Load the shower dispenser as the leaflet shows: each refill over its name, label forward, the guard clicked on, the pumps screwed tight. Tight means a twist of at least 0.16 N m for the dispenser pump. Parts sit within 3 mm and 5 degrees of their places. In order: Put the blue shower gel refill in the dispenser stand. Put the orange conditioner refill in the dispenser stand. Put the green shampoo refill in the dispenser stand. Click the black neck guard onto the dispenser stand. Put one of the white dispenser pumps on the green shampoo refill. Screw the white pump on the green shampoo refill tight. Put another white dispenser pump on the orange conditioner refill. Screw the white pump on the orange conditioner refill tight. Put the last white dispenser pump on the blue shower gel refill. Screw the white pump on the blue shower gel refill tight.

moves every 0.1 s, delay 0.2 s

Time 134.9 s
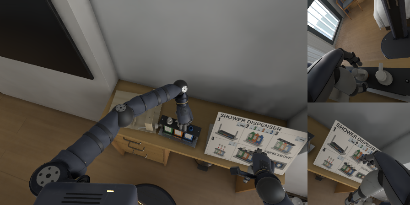C562 R580714282500600500543500590096t515488623i521606624m504606625r487607622l472604602e589659181 L518752344500600499481501598044t515483624i523424626m507424625r490460566l479461560e454686328

L500500500
hold
hold
L500500500501500500500t500495500i500506500m500505500
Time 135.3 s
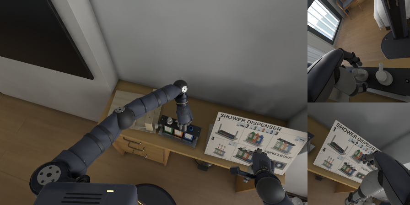C562 R580714282500600500543500590096t515488623i521606624m504606625r487607622l472604602e589659181 L518752344500600499481501598044t515483624i523424626m507424625r490460566l479461560e454688327

hold
L499501501t500495500i500506500m500505500
Lt500496500i500506500m500505500
L500500501500499500500t500496500i500506500m500504500e499496502
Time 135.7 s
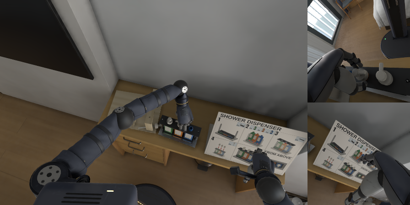C562 R580714282500600500543500590096t515488623i521606624m504606625r487607622l472604602e589659181 L518752344500600500481500598035t515479624i523429626m507428625r490460566l479461560e454688327

Lt500496500i500506500m500505500e498494503
Lt500496500i500501499m500505500
L499500499t500501500i500501499m500505500
L499498500500499500500t500496499i500505499m500501499
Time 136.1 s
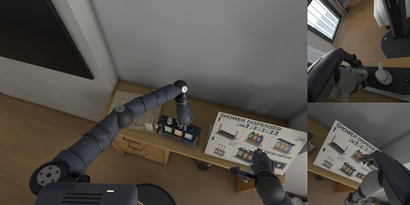C562 R580714282500600500543500590096t515488623i521606624m504606625r487607622l472604602e589659181 L518752344500600500480500598027t515476625i524434626m507434625r490460566l479461560e454687328

L500497500t501487497i499509498m499504498r500500498l500500498
L500496500500499500500t501483496i499509498m499505498r500500497l501500497
L500496500500497500500t502482496i499509498m499506498r500500497
L500496500500492500500t502481495i499510497m500507497r500500497l501499497
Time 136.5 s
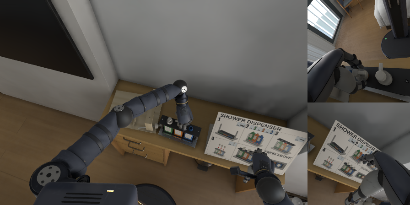C562 R580714282500600500543500590096t515488623i521606624m504606625r487607622l472604602e589659181 L518752344500600500479500598025t515475624i524436625m506435625r490460565l479461559e453687328

L500496499500487500500t502481494i498512496m500509496r500500497
L499497499500483500500r500500497l500500498e474504511
L499497499500480499500t503479494i497513496m500510496r500500497l500500498
L500497500500473499500t504479494l500500498
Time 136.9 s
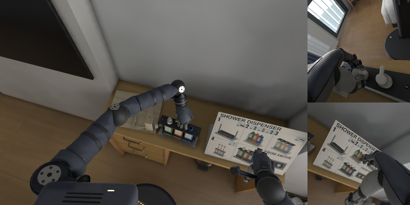C562 R580714282500600500543500590096t515488623i521606624m504606625r487607622l472604602e589659181 L518752344499600500465499594023t514474624i524436626m506435625r490460561l479460555e448689330

L500497500500466500500
L499498500500460500500r500499498l500499498
L499498500500456499500
L499498499500455499500
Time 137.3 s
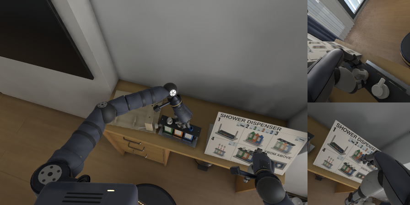C562 R580714282500600500543500590096t515488623i521606624m504606625r487607622l472604602e589659181 L518751344498600500429499571023t514474624i524436626m507435625r490460558l479460553e434692335

L500498499500456499500i498514496r499499499l500499499e470509498
L500498499500460499500
L500497499500465500500e487510495
L500498499500474500500t504479494r500498500
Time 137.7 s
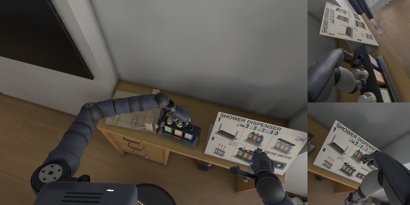C562 R580714282500600500543500590096t515488623i521606624m504606625r487607622l472604602e589659181 L518751344499600500402499521023t514474624i524436626m507435625r490459557l478459551e418695336

L500498500501483500500
L500498500501491500500
L500498500
hold
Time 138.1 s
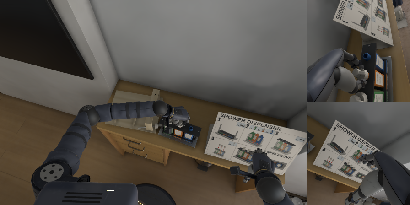C562 R580714282500600500543500590096t515488623i521606624m504606625r487607622l472604602e589659181 L518751344500600500402500480023t514474624i524436626m507435625r490457556l478458551e414699335

hold
L499499499500492501500
L499500499500484501500
L500500499501478500500
L500500500501477500500
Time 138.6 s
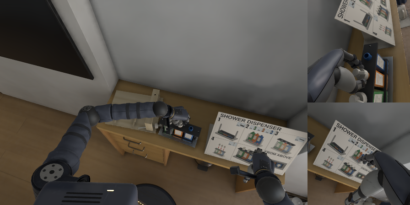C562 R580714282500600500543500590096t515488623i521606624m504606625r487607622l472604602e589659181 L518751344499600500403499475023t515474624i524436626m507435625r490457556l478458551e414700334

L499499500500482500500
L499499500500491500500
L500500499500505500500
L500500499500517500500e495489507
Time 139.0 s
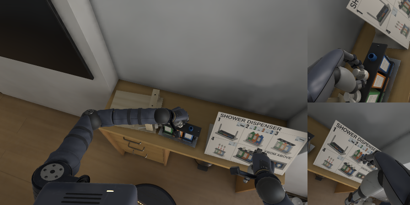C562 R580714282500600500543500590096t515488623i521606624m504606625r487607622l472604602e589659181 L518751344500600500415500447023t515474624i524436626m507435625r490457556l478458551e416704332

L499499500500522500500
L499499500500522500500m499508497
L499499500500516500500
L499499500500509500500
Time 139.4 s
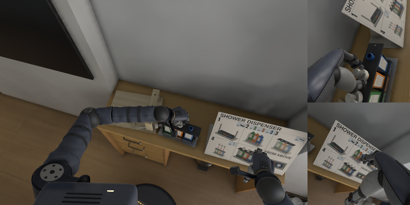C562 R580714282500600500543500590096t515488623i521606624m504606625r487607622l472604602e589659181 L518752344500600500407500464023t516474624i524436626m507436625r490457556l478458551e415701334

hold
hold
hold
Lt501489498i499507498m500504499
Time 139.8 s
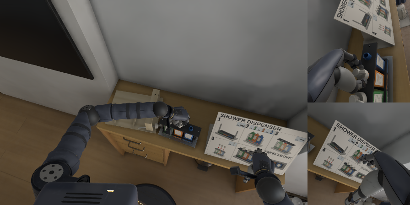C562 R580714282500600500543500590096t515488623i521606624m504606625r487607622l472604602e589659181 L518752344499600500402499479023t516474625i524436626m506436625r490457556l478458551e414699335

L500500499500500499500t499500500i500501500m500501500
Lt500501500i500498500m500498500
L500502499t500502500i500497500m500497500
L500503499t500503500i500496500m500496500
Lt500506499i499491499m500493500r500501502l500501501
Lt499503499i500493499m500492500r500500504l501503503
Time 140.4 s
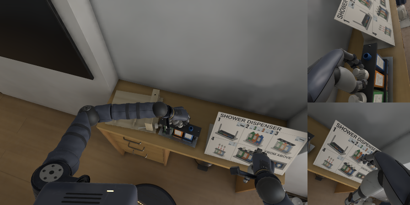C562 R580714282500600500543500590096t515488623i521606624m504606625r487607622l472604602e589659181 L518752344500600500402500479028t516476625i524433626m505434625r490457556l478458551e414699335

Lt499501500i500497499m501496500r500501504l500501504
Lr500501503l500501503
Lr500503504l500499504
Lt499495500i500504500m500504500r500502505l501501505
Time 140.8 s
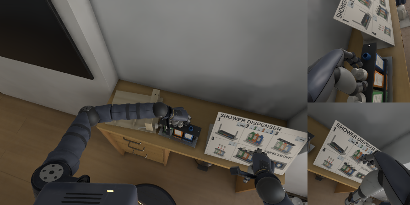C562 R580714282500600500543500590096t515488623i521606624m504606625r487607622l472604602e589659181 L518752344500600500402500479040t516480624i524426625m506426625r490458560l478460554e414699335

L500501500500501500500t500494500m500505500
Lt500494500i500504500
Lt500495500i500504500m500505500
Lt499500500i500504500m500504500
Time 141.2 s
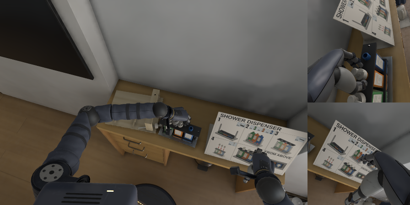C562 R580714282500600500543500590096t515488623i521606624m504606625r487607622l472604602e589659181 L518752344500600500402500479032t515476625i524429625m506430625r490460565l479461559e414699335

Li500504500m500505500
L500500500500501500500i500504500m500499500
L500501500i500505500
L500503500500501500500t500497499i499500500m500501499
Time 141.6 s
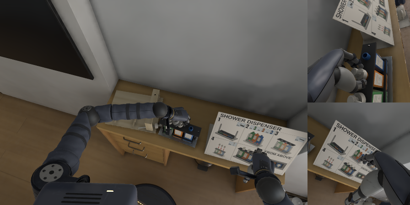C562 R580714282500600500543500590096t515488623i521606624m504606625r487607622l472604602e589659181 L518753344500600500402500480027t515476625i524434625m506434626r490460566l479461559e414699335

L499502500500505500500t501490498i499502499m500506499l500500499
L499501500500511500500t501486497i499504498m500507498r500500497l501500497
L500501501500521500500t501489498
L500501500500531500500t500488497i499506498m500507497r500500497l501499497
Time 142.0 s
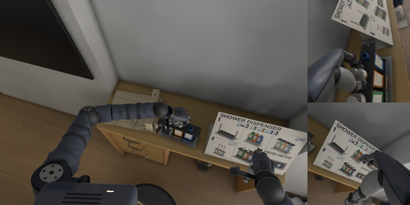C562 R580714282500600500543500590096t515488623i521606624m504606625r487607622l472604602e589659181 L518753344500600500401500483025t515474624i524435625m506434625r490460566l479461559e414699335

L500501500500537501500t500486497i499507499m500507498r500500497l501500497
L500501501500540500500t500484495i499507498m499508497l500500498
L500500500500539500500t500482495i499509498m499509497r500500497l500500498
L500500500500534500500t500480494i499509497m500510496r500499497l500500498
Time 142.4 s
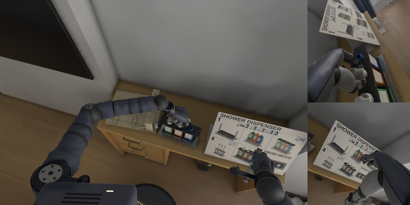C562 R580714282500600500543500590096t515488623i521606624m504606625r487607622l472604602e589659181 L518753344500600500403500524023t516473624i524435625m507434625r490460562l479461555e418696336

L501500500499524500500t500481494l500499498
L500500500500512500500t500483495i499508498m500509497r500499498
Lt500481495i498509498l500499499
L500500500500500500500t499484495i498507498m499508497r499499499l500499499
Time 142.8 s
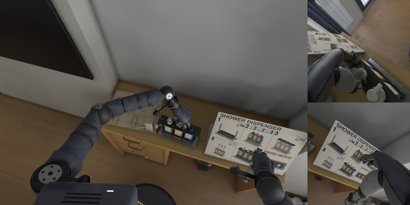C562 R580714282500600500543500590096t515488623i521606624m504606625r487607622l472604602e589659181 L518753344500600500423500564023t516473624i524436625m506435625r490460559l479461553e429695335

L500500500t499487497i499506498m500507498
Lr500499499l500499499
Lt500493499i500503499m500504499
Lt500499500i499500500m499500500r500501500l500501500
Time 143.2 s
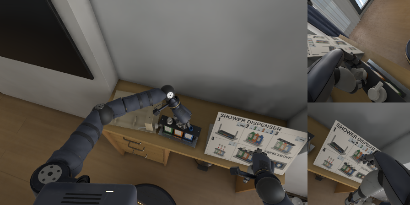C562 R580714282500600500543500590096t515488623i521606624m504606625r487607622l472604602e589659181 L518753344500600500427500568023t515473624i524436625m506434625r490459557l478459552e430695334

Lt500501500i500498500m500498500r500501501l500501501
L500499500500501500500t500502499i500497500m500497499
L500494500498501497500t500503499i500496500m500496499
L501486500493500492500t500507500i500492500m500493500r500500502l501500502
L500481499489500488500t500513500i500488500m500488501
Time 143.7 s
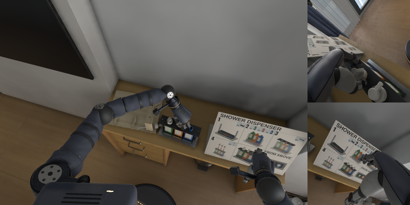C562 R580714282500600500543500590096t515488623i521606624m504606625r487607622l472604602e589659181 L518753344500600499427501569029t516476624i524433625m506432625r490459557l478459552e430695334

L500479500488500487500t500512500i500490500r500499504l501501505
L505484502491499490500t500505500r500500504l500501503
L515493506496497495500t500499500l500500503
L522499504499495498500r500500502l500500502
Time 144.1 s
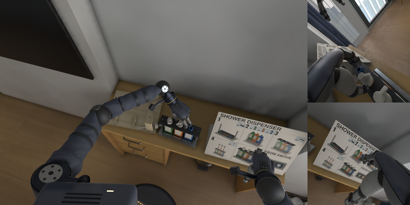C562 R580714282500600500543500590096t515488623i521606624m504606625r487607622l472604602e589659181 L519745343516597484429523567053t515489624i524421625m506420625r490459561l479460556e427697334

L525500498500495500500r500500502
L520500489500495500500r500500502l500500502e507499499
L512500481501495500500r500500502l500500501
L500501479501494500500
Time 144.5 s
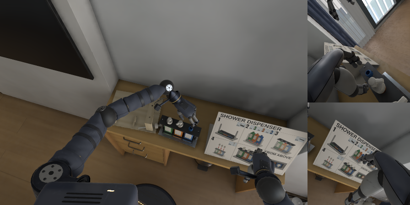C562 R580714282500600500543500590096t515488623i521606624m504606625r487607622l472604602e589659181 L528744343520597483426526561052t516487624i524420625m506420625r490459564l479460558e433697333

L491500479500495500500l501501501
L484500485500495500500
L479500493500495499500
L478500504499495499500
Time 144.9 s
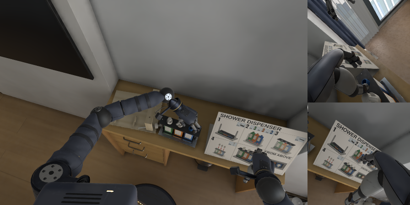C562 R580714282500600500543500590096t515488623i521606624m504606625r487607622l472604602e589659181 L527744335521597485421525556052t516487624i524420625m506420625r490459566l479461560e427699333

L481501513499495500500
L488501520500495500500
L497501525500495500500t499502500
L507501524500495500500t498503500
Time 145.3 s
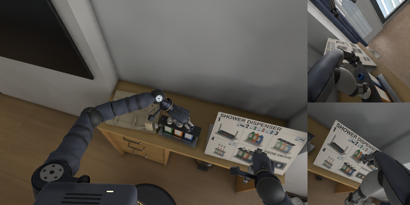C562 R580714282500600500543500590096t515488623i521606624m504606625r487607622l472604602e589659181 L519744338522597487417526549050t516485624i524420625m506420625r490459566l479461560e416701334

L517500518500495500500
L522500510500495500500t497503500
L524500500501495500500t497501500e518495501
L521500490501495500500t497499500
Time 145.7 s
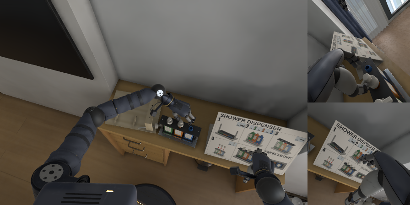C562 R580714282500600500543500590096t515488623i521606624m504606625r487607622l472604602e589659181 L524744346523596488413526543053t517488624i524420625m506420625r490459566l479461560e420700334

L514500482500495500500
L505500477500495500500t499496500
L494500478500495500500t501495500
L484500482500495500500
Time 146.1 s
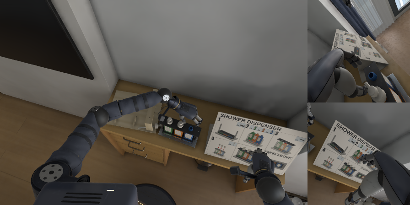C562 R580714282500600500543500590096t515488623i521606624m504606625r487607622l472604602e589659181 L531744341524597490410526536056t512491624i524420625m506420625r490459566l479461560e424699333

L477501490500495500500t505498501
L476502501500495500500t505500501
L478502512499495500500t505502501
L485501520499495500500t503504500
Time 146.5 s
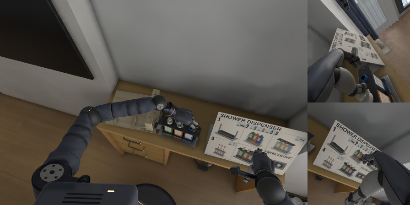C562 R580714282500600500543500590096t515488623i521606624m504606625r487607622l472604602e589659181 L524744336524597493408525530048t513482624i524420625m506420625r490459566l479461560e415700334

L495501524500495500500t501505500
L506501524500495500500t499505500
L515500520500495500500t498505500e516496503
L521500512500495500500t496504500e519495503
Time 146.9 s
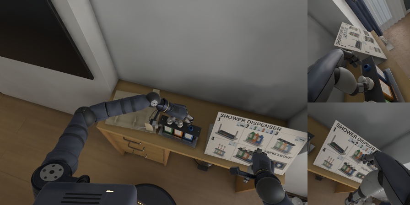C562 R580714282500600500543500590096t515488623i521606624m504606625r487607622l472604602e589659181 L520745343525597494406526523049t518484625i524420625m506420625r490459566l479461560e410700334

L524500502501495499500t495502500
L522500491501495499500t495499499
L516499482500495500500t496496499
L506499478500495500500t499494500
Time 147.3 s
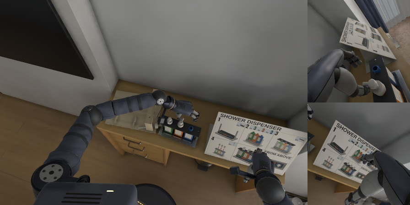C562 R580714282500600500543500590096t515488623i521606624m504606625r487607622l472604602e589659181 L527745348525597495405526516057t517492625i524420625m506420625r490459566l479461560e417699335

L496500477500495500500t501493500
L485501481500495500500t505495500
L478501488500495500500t506498500
L475501499500494500500t505501501
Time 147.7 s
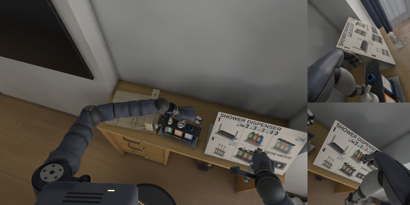C562 R580714282500600500543500590096t515488623i521606624m504606625r487607622l472604602e589659181 L530745340526597498404526508050t510485624i524420625m506420625r490459566l479461560e417699335

L477502510499494500500t504503501
L484501519499495500500t502505501
L493501524500495500500t501505500
L504501524501495500500t499505500
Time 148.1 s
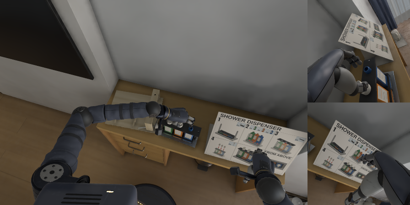C562 R580714282500600500543500590096t515488623i521606624m504606625r487607622l472604602e589659181 L521745341526597500403526500048t517483624i524420625m506420625r490459566l479461560e407700334

L513500521500495500500t497505500
L520500513500495500500t496503500e521497502
L524500504500495500500t495500500
L522500493501495500500
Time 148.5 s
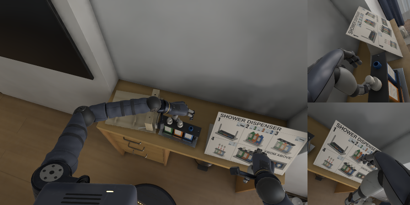C562 R580714282500600500543500590096t515488623i521606624m504606625r487607622l472604602e589659181 L523745350526597501404526493055t518490625i524420625m506420625r490459566l479461560e409699335

L516501484501495500500t497495500
L507500479500495499500t500494500
L497500477500495499500t503494500
L493496482500496500500t505497500
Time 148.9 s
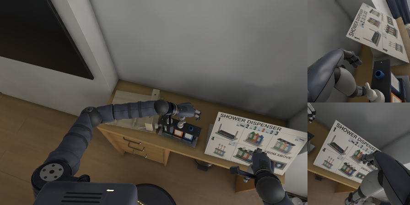C562 R580714282500600500543500590096t515488623i521606624m504606625r487607622l472604602e589659181 L531746347525597504404525486055t510490624i524420625m506420625r490459566l479461560e416700334

L497488491t506500500
L495487500499499504500
L485495505497498510500t502502500
L477503506496497515500t500502500
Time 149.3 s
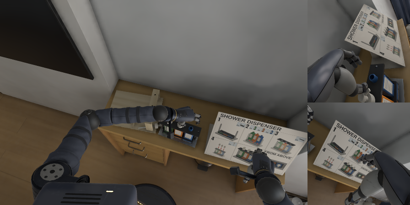C562 R580714282500600500543500590096t515488623i521606624m504606625r487607622l472604602e589659181 L530742341525597505405525482050t515484624i524420625m506420625r490459566l479461560e414703332

L474505506495496517500
L479503504496497514500
Lt499501500
L498500500
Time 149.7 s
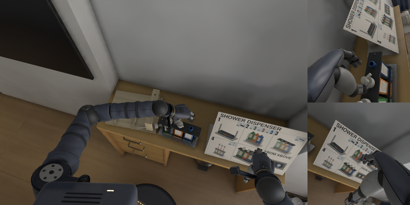C562 R580714282500600500543500590096t515488623i521606624m504606625r487607622l472604602e589659181 L519743344504600500403504476051t516486624i524420625m506420625r490459566l479461560e414698335

hold
hold
L500509500t500495500i500505500m500505500
L499519500
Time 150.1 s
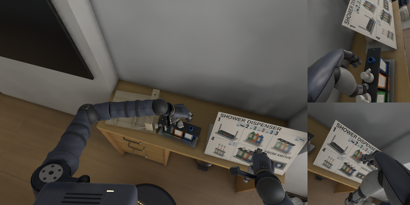C562 R580714282500600500543500590096t515488623i521606624m504606625r487607622l472604602e589659181 L518744344500600500403500476052t515487624i524420625m506420625r490459566l479461560e414697336

L499523500i500505500m500505500
L500521500t500496500i500505500m500505500e501506497
L501516499m500505500
L500509500t500497500i500504500m500505500
